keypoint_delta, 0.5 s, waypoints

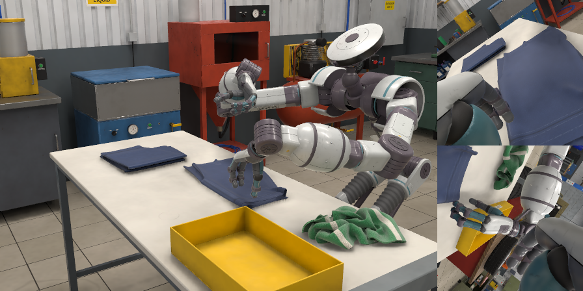R 25 345 1668, -74 15 -65, 67 24 -71, 65, tips 22 15 153, 29 100 155, 6 100 155. L 84 587 1485, -5 99 10, 53 11 -84, 64, tips 22 -16 153, 30 -100 154, 6 -100 155. Base. Camera 658, 0 29 96, 100 1 0

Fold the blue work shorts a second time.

R483504497536636553527613552t500500500i500500500 L500500500502500496497499504t500500500i500500500m500500499 B500500500
